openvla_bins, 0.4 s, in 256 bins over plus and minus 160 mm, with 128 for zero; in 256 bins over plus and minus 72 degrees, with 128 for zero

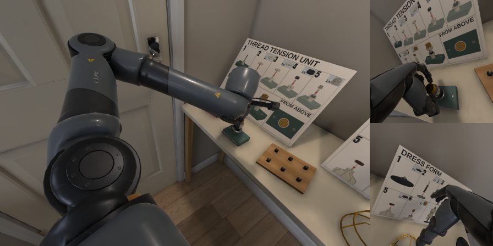R 513 77 279, 0 74 68, 98 -15 16, 96, tips 17 -13 122, 29 106 123, 6 107 125, -18 107 121. L 200 -5 590, 0 76 65, -42 59 -69, 18, tips 17 -23 107, 26 -70 108, 6 -44 74, -13 -40 67. Camera 472, 0 -74 -67

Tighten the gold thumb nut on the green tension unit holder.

128 128 128 128 128 128 255 128 128 128 128 128 128 128 128 128 128 128 128 127 128 127 130 64 71 41 128 127 128 128 130 128 128 128 127 128 128 127
